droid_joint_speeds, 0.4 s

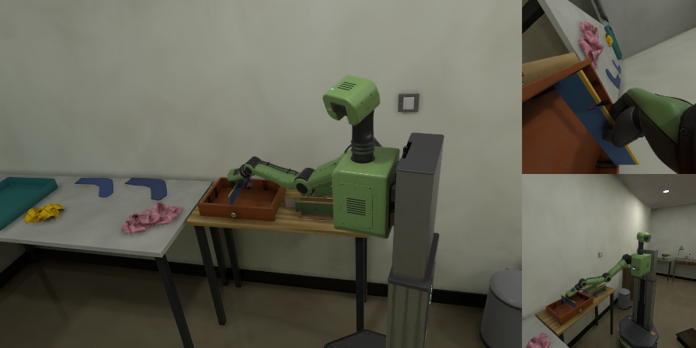R joints 49 14 47 -45 -27, 763 -361 103, 23 -47 -86, 97 21 14, 0, tips 15 39 123, 24 53 125, 7 54 125, -10 37 62. Torso joints 662. Base. Camera -218 1024 1068, 46 -75 -48, -88 -46 -12

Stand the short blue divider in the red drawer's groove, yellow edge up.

[0.05, 0.03, -0.18, 0.15, -0.04, 1.00, 0.000, 0.000, 0.000, 0.000, 0.000, 0.000, 0.000, 0.000, 0.000, 0.000, 0.000, 0.000, 0.000, 0.000, 0.000, 0.000]
